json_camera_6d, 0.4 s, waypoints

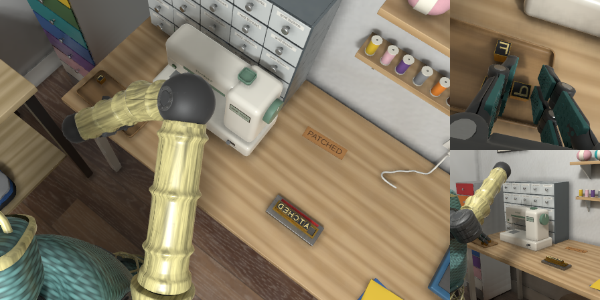R -326 -111 1360, 40 -21 89, 77 61 -20, 29. Camera 1286, 6 -37 -93
{"arm": {"position": [-0.326, -0.111, 1.360], "rotation": [0.500, -0.765, -0.406, 0.768, 0.608, -0.199], "gripper": 0.029}}

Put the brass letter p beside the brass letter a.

{"arm": {"position": [-0.326, -0.111, 1.361], "rotation": [0.501, -0.765, -0.406, 0.768, 0.608, -0.199], "gripper": 0.014}}
